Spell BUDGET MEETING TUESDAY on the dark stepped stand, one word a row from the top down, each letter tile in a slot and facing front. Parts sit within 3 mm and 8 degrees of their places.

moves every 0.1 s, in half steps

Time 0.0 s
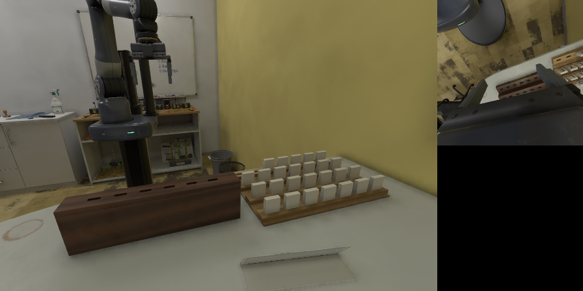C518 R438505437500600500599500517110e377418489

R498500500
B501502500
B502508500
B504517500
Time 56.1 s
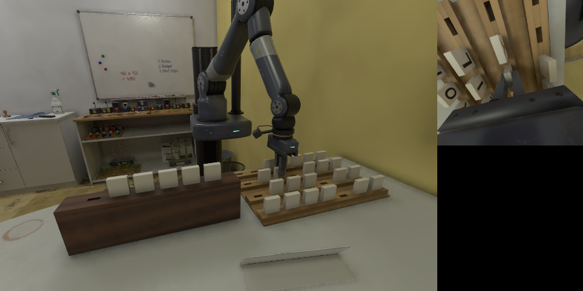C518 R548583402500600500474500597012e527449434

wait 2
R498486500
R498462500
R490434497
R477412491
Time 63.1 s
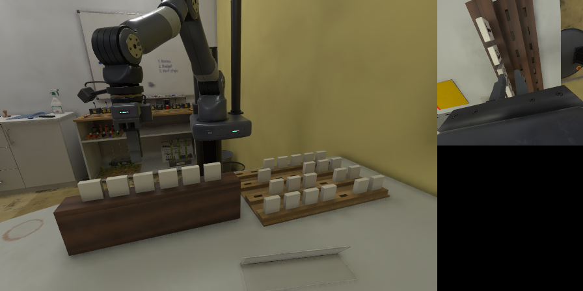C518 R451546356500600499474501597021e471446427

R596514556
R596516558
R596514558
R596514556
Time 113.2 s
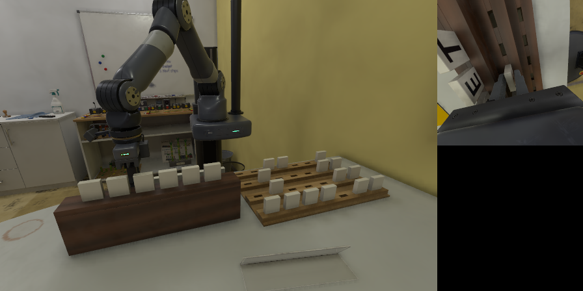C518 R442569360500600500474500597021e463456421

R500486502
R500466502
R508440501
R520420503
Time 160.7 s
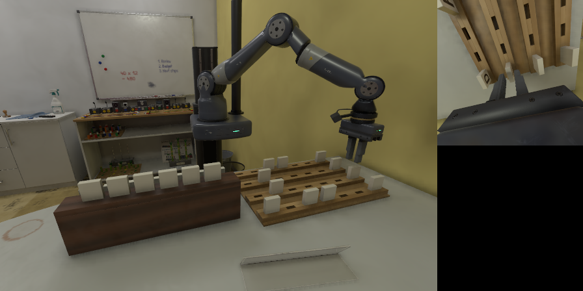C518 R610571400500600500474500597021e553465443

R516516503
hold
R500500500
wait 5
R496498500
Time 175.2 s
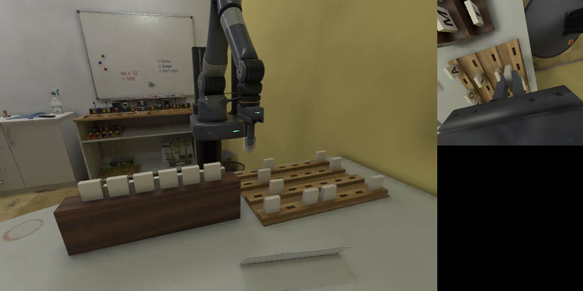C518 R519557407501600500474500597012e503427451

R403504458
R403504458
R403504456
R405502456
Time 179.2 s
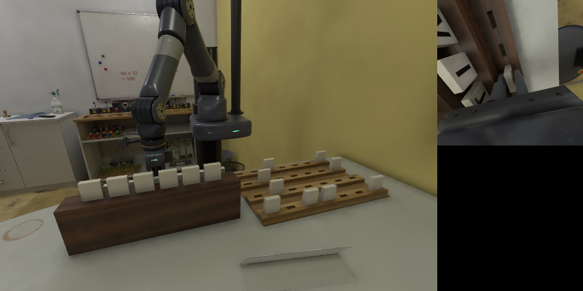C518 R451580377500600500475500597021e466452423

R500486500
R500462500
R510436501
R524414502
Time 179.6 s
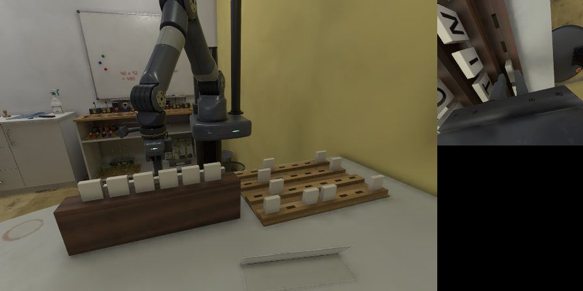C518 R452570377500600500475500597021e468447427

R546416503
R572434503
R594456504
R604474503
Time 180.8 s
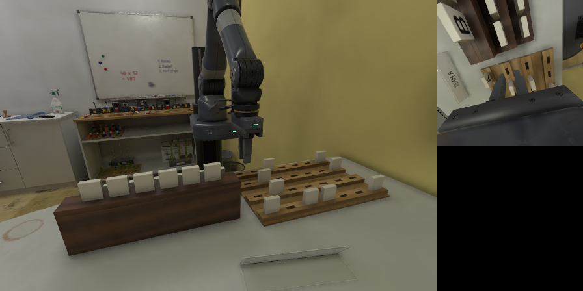C518 R517559378499600500475500597021e502438434

R606510503
R605510505
R605510505
R604510503
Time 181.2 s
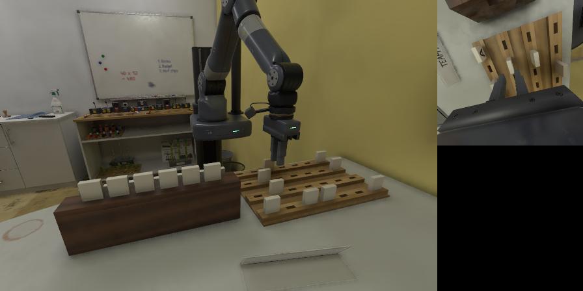C518 R541562379499600500475500597021e514443433

R606508503
R606510503
R604510503
R606510503
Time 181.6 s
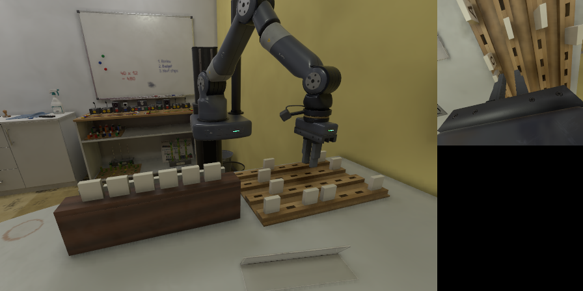C518 R565564380499600500475500597021e527450433

R605508505
R604508503
R606510503500498498500
R606510503
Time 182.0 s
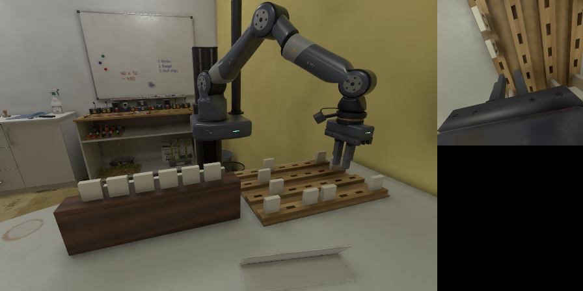C518 R589567380500600500474500597021e540460433

R606510503
R604510503
R594514504
R578518503
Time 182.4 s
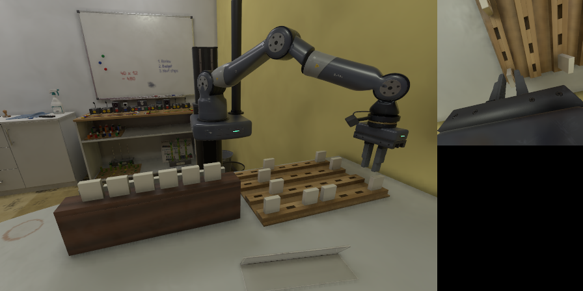C518 R611570381500600500474500597021e552476433

R552518501
R524518500
R508512501
hold
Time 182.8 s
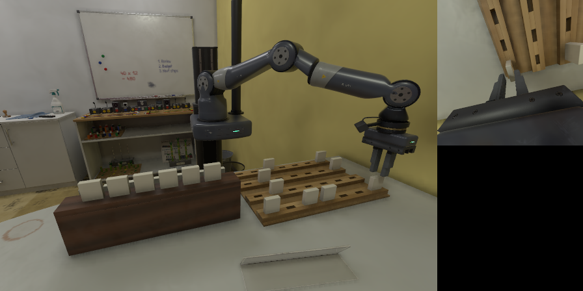C518 R616573381500600500474500597021e556487433

hold
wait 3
R496496500
hold
hold
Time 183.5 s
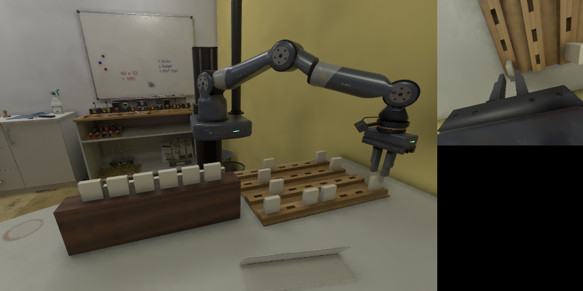C518 R616573381500600500474500597021e556486433

hold
R498518504
R498538504
R498542504
R498532502
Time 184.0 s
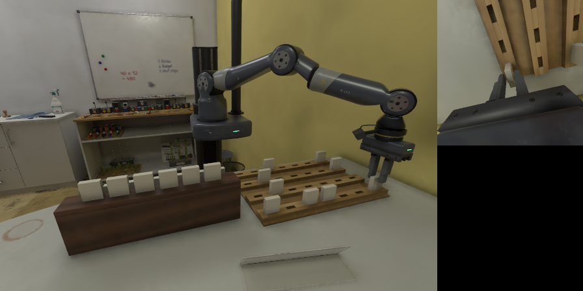C518 R616580381500600500474500597021e556490433

R498518502
hold
hold
hold
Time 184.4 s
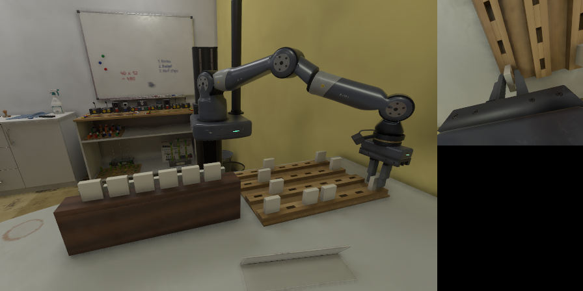C518 R616582381500600500474500597021e557492433

R498498500500500500479
hold
hold
hold
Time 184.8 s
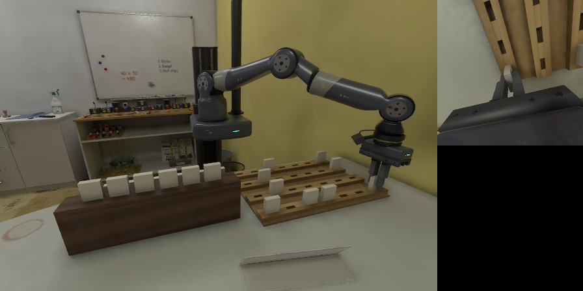C518 R616582381500600500474500597012e557492432

R498492502
R498472502
R494450500
R476432500
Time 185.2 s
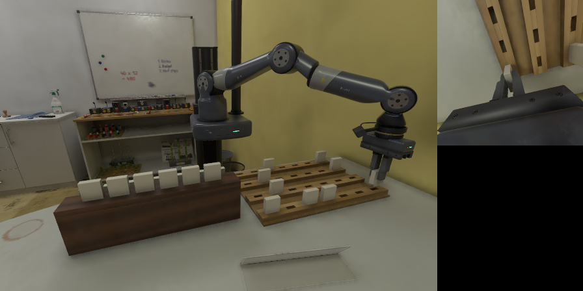C518 R615575381500600500474500597012e556488433

R452422499
R424434499
R404456498
R392470497
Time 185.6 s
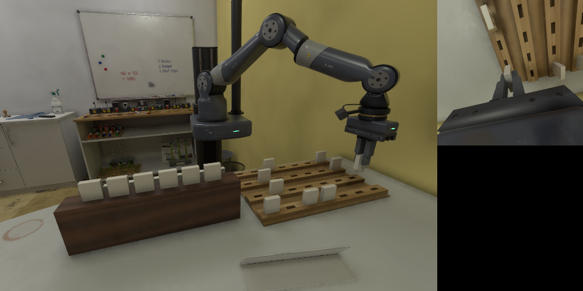C518 R598563380501600500474500597012e547467434

R392480497
R392484497
R392484497
R390484497
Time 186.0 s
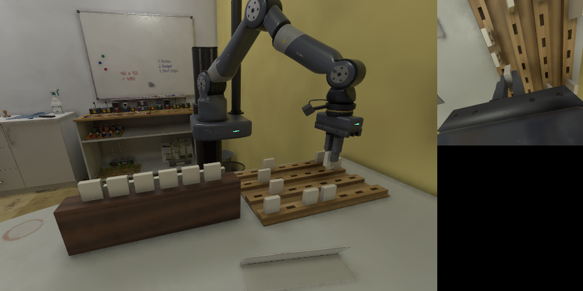C518 R574560379501600500474500597012e534453434

R392484497
R394484497
R392484497
R390484497
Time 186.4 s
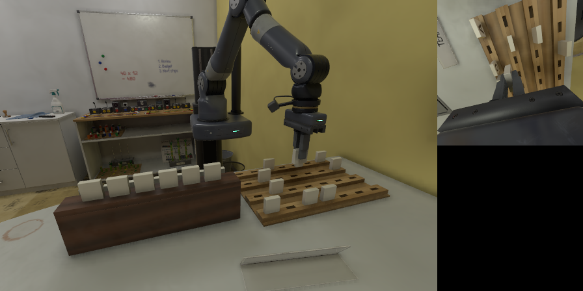C518 R551557378500600500474500597012e521444435

R392486497
R389486495
R391484495
R394484497
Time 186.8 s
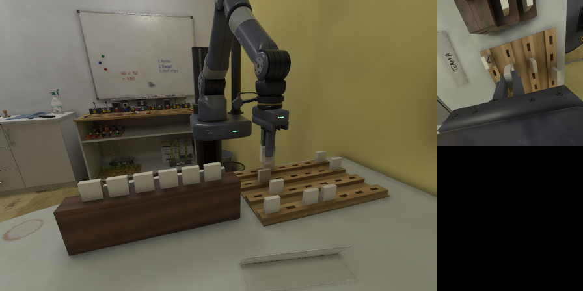C518 R527554377500600500474500597012e509438436

R392484497
R392484497
R390486497
R393486495
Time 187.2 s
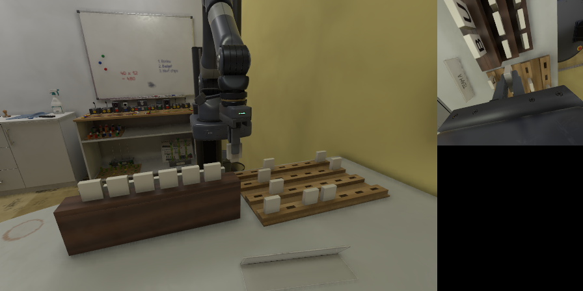C518 R503551376500600500474500597012e497435437

R391486495
R394484497
R394486497
R391488495
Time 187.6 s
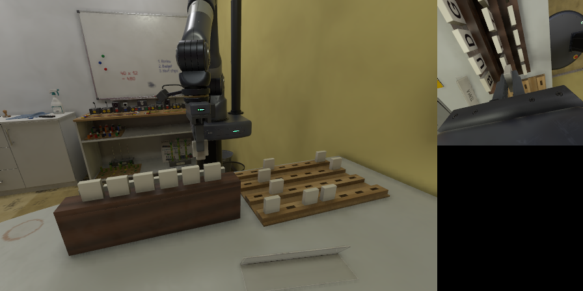C518 R479548375500600500474500597012e486434439

R391490495
R393494495
R392502497
R394514497
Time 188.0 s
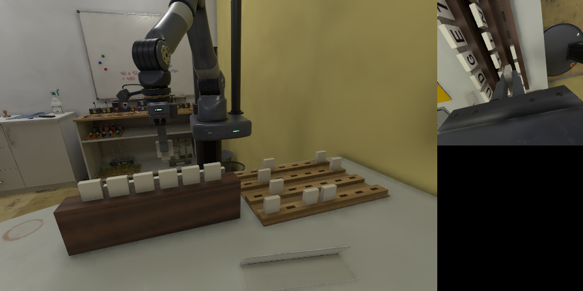C518 R455548374500600500474500597012e475436438

R400526497
R416544496
R438556498
R464552500
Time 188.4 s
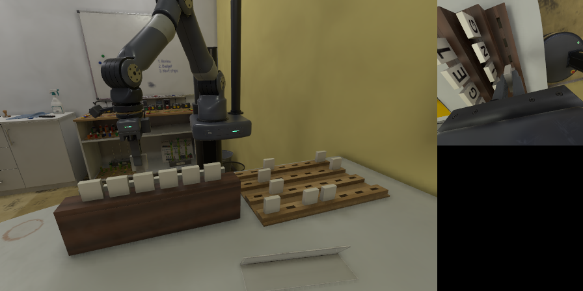C518 R439558373500600501474500597012e464443432

R486536501
R496522500
R498512500
hold
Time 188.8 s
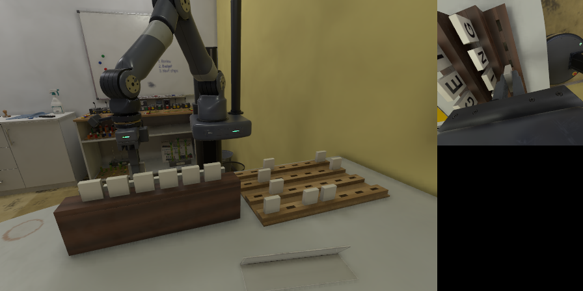C518 R437563373500600500474500597012e462447430

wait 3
R502498502
R504500504
hold
hold
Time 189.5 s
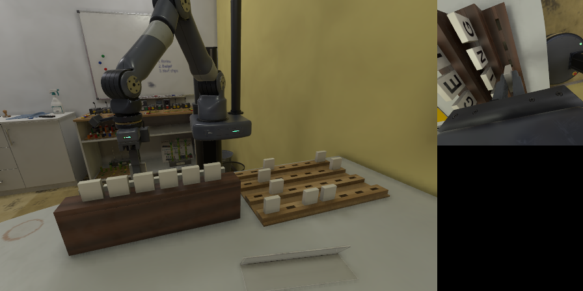C518 R438563373500600500474500597012e462446430

hold
R500522502
R498548504
R498558504
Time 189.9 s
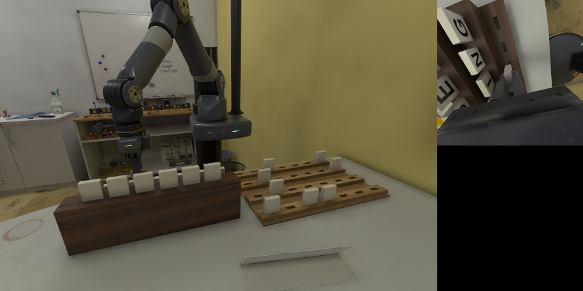C518 R438570374500600500474499597012e461449428

R500552502
R500540502
R500528502
R500518502
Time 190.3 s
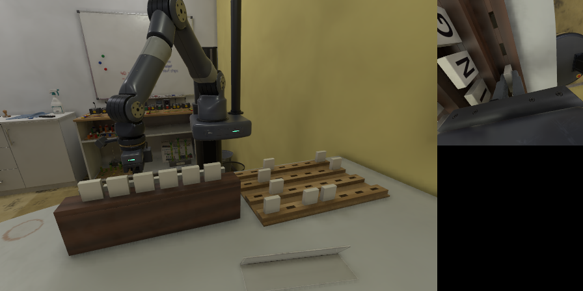C518 R438578374500600500474500597012e459455424

R500514500
R500508500
hold
hold
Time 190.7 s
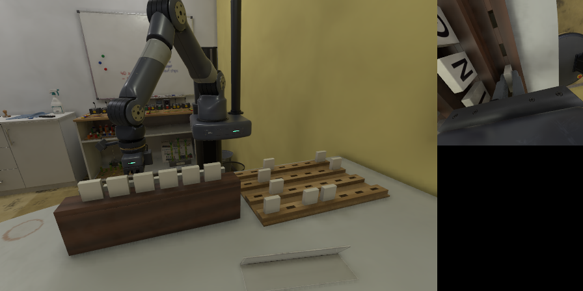C518 R438580373500600500474500597012e459456423

R502500502500502500510
R502500502500502500509
R500500502
hold
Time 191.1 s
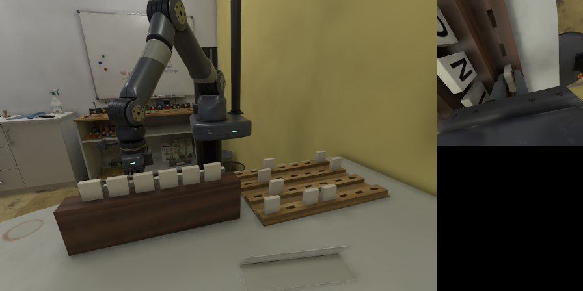C518 R438580373500600500475500597021e459456423

R500486502
R500462502
R508434499
R522414497
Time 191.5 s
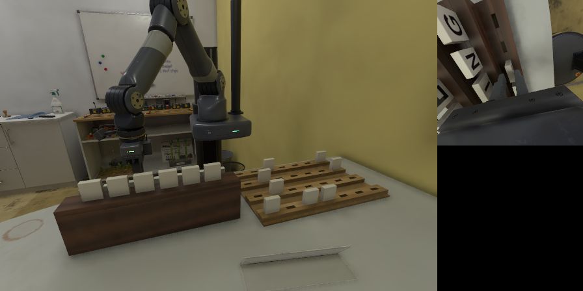C518 R439570373500600500475500597021e461451426

R544412493
R565422490
R583438489
R595454486
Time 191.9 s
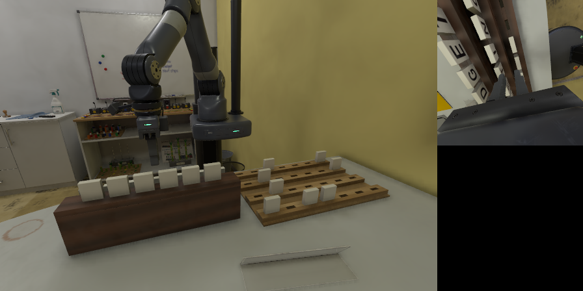C518 R455554371499600500475500597021e471441432

R601466483
R603476483
R605484485
R607488485
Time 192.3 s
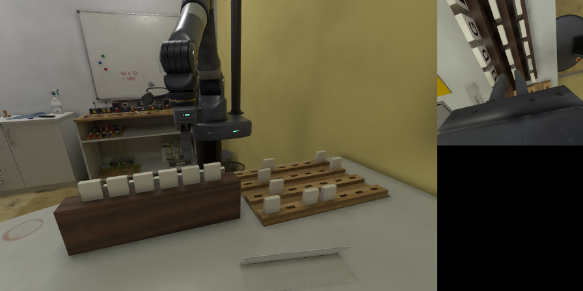C518 R478549367499600500475500597021e482438433

R607490483
R605494483
R605500483500498498500
R605506483
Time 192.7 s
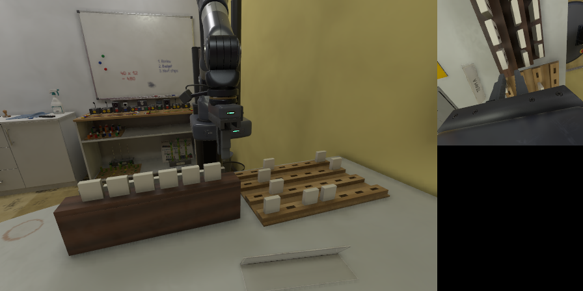C518 R502549363500600500474500597021e493440431

R603518485
R599530485
R589546486
R577566489
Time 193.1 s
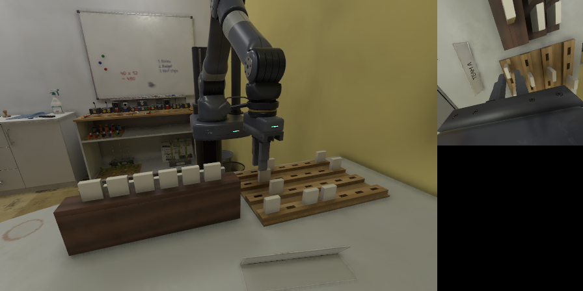C518 R523557359500600500474500597021e505447426

R556572492
R532570496
R514556499
R502534500
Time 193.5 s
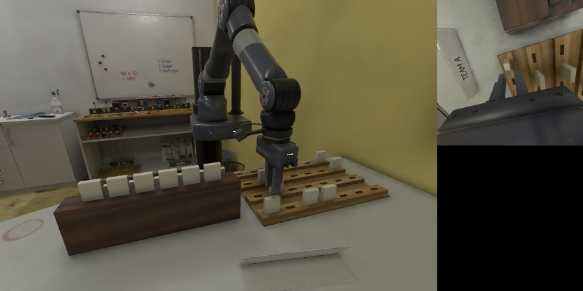C518 R530571358500600500474500597021e511457419

R498516502
R498504502
hold
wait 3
R496498500
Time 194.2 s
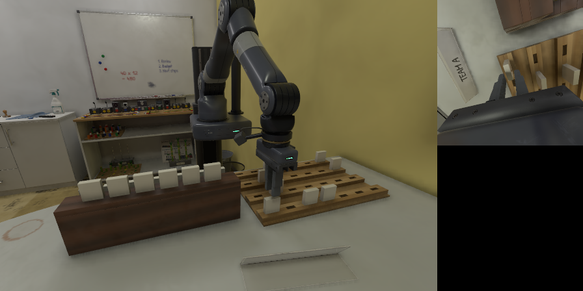C518 R530573358500600500474500597021e511458419

hold
hold
hold
R498504498
R498512494
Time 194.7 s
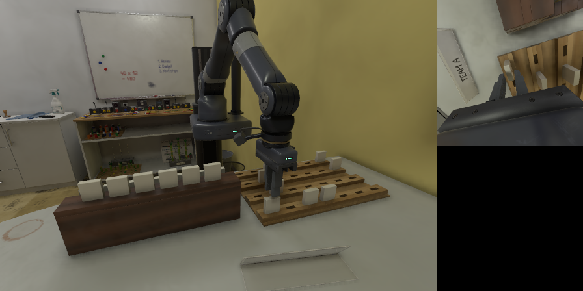C518 R529573358500600500474500597021e511458418

R498524496
R498534500
R498536502
R498530502
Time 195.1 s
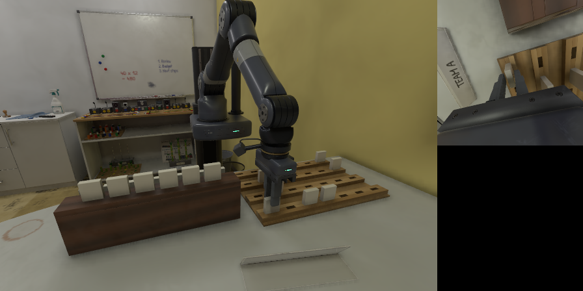C518 R529580357500600500474500597021e511463416

R498518502
hold
hold
hold
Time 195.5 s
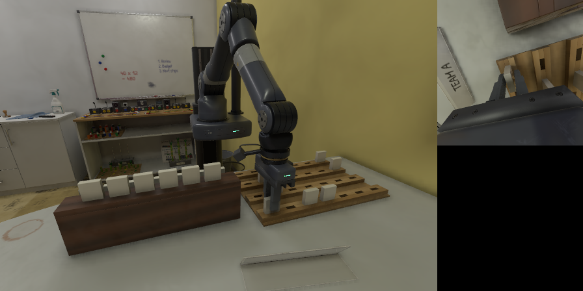C518 R529583357500600500474500597021e512464415

R500498500500500500479
hold
hold
R498498502
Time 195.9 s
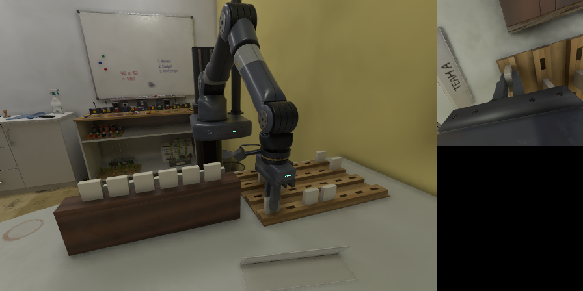C518 R529583357500600500474500597012e512465415

R498486502
R498464502
R498436500
R500414500
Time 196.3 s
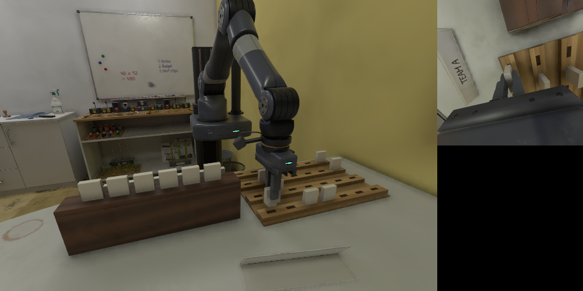C518 R529573357500600500474500597012e511460417

R494400502
R486394503
R468402504
R446420508
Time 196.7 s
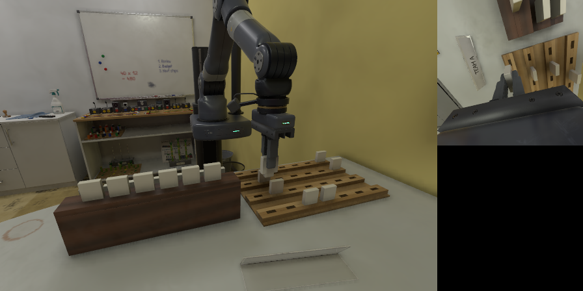C518 R524551357500600500474500597012e507448425

R423436511
R409452512
R401466515
R399478515
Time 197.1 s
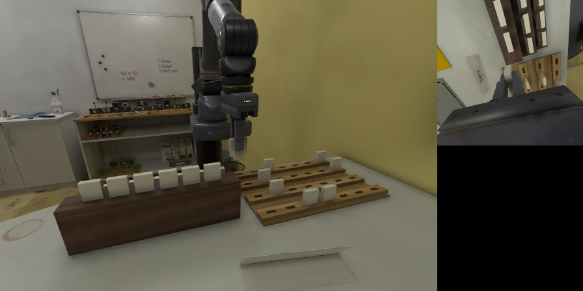C518 R504542360501600500474500597012e497440431

R397486513
R395492513
R395494513
R395496515
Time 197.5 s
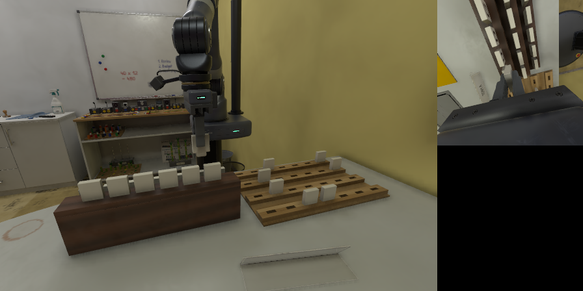C518 R481540363500600500474500597012e487437434

R395498515
R397500515
R395502515
R399506513
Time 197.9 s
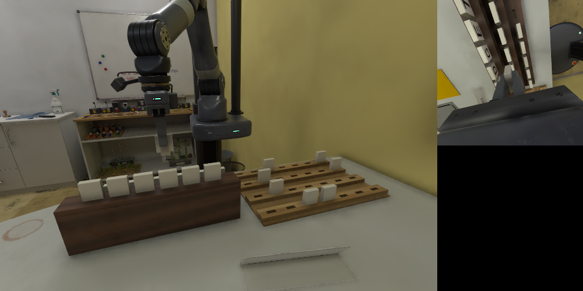C518 R458541366500600500474500597012e476437435

R397514513
R399520513
R403530512
R407542512
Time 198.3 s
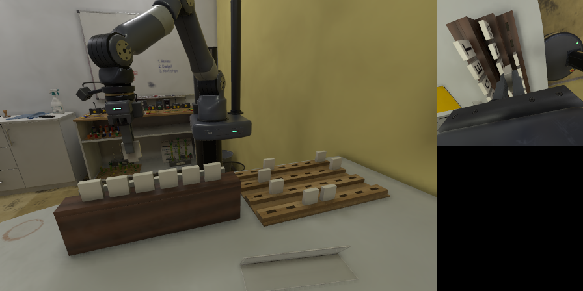C518 R436547368500600500474500597012e465442434

R423554511
R443566510
R466562506
R484544503
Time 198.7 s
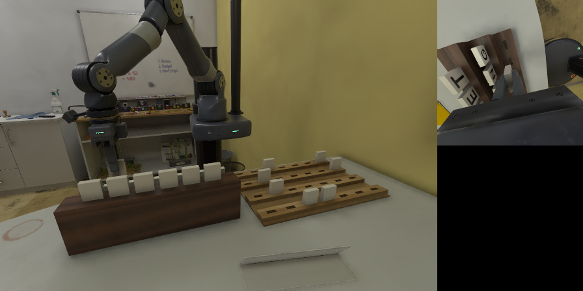C518 R425560370500600501474500597012e456450430

R496526502
R500514502
R500506502
hold
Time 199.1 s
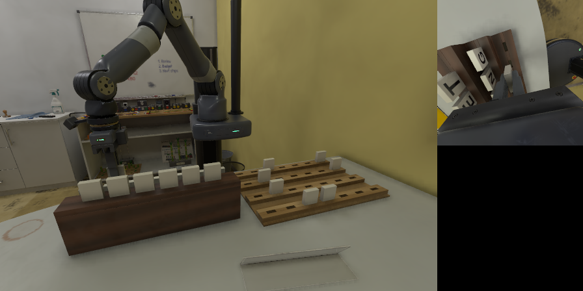C518 R424563370500600500474500597012e455452428

hold
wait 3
R504498502
hold
hold
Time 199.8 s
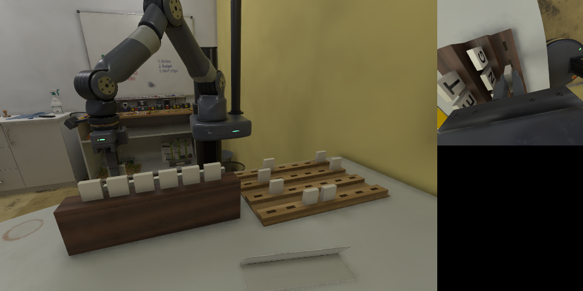C518 R425563370500600500474500597012e455452428

hold
R500524502
R498548502
R498556502
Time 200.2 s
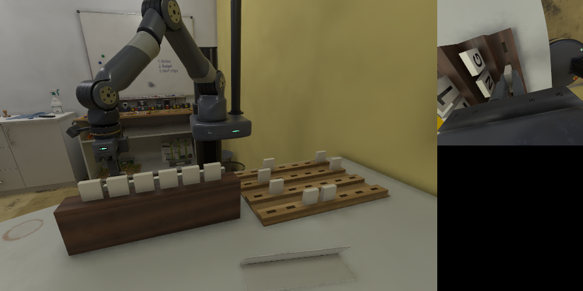C518 R424570370500600500474500597012e454455426

R500550502
R502538502
R502526502
R500518502
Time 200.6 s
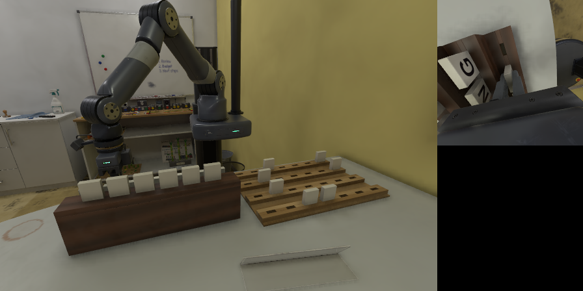C518 R425578370500600501474499597012e453460423

R500516500
hold
hold
hold
